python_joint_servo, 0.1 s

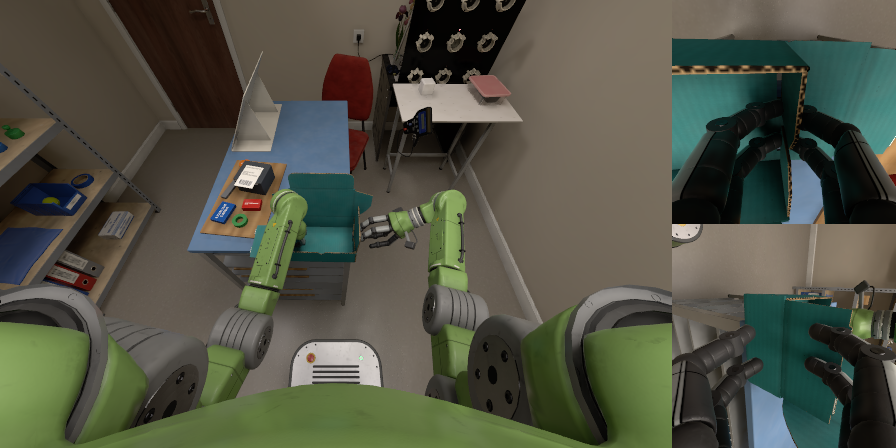R joints 15 -17 76 31 108 -139 -49, 459 -102 934, -10 83 -55, -6 55 84, 49, tips 18 -34 146, 18 31 146, -18 29 145, -18 -30 145. L joints -11 -26 72 56 30 -117 -42, 488 155 860, 14 13 -98, 2 99 14, 0, tips 19 7 147, 18 -7 146, -18 -7 146, -18 7 146. Torso joints 737. Base. Head 0 57. Camera 100 -1 1571, 54 0 -84, 0 -100 0
right.servo_j([0.269, -0.295, 1.327, 0.543, 1.887, -2.433, -0.850])
right.gripper.move(0.049)
right.move_thumb(0.018, -0.034, 0.146)
right.move_index(0.018, 0.031, 0.146)
right.move_middle(-0.018, 0.029, 0.145)
right.move_ring(-0.018, -0.030, 0.145)
left.servo_j([-0.199, -0.448, 1.248, 0.974, 0.523, -2.039, -0.740])
left.gripper.move(0.000)
left.move_thumb(0.019, 0.007, 0.147)
left.move_index(0.018, -0.007, 0.146)
left.move_middle(-0.018, -0.007, 0.146)
left.move_ring(-0.018, 0.007, 0.146)
torso.move(0.737)
base.move(0.000, 0.000, 0.000)
head.move(0.002, 0.998)

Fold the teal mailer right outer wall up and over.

right.servo_j([0.265, -0.295, 1.321, 0.552, 1.882, -2.420, -0.861])
right.gripper.move(0.056)
right.move_thumb(0.018, -0.037, 0.146)
right.move_index(0.018, 0.037, 0.146)
right.move_middle(-0.018, 0.039, 0.147)
right.move_ring(-0.018, -0.037, 0.147)
left.servo_j([-0.199, -0.448, 1.232, 0.978, 0.509, -2.015, -0.750])
left.move_thumb(0.019, -0.007, 0.141)
left.move_index(0.018, 0.004, 0.143)
left.move_middle(-0.018, 0.005, 0.140)
left.move_ring(-0.018, -0.008, 0.139)
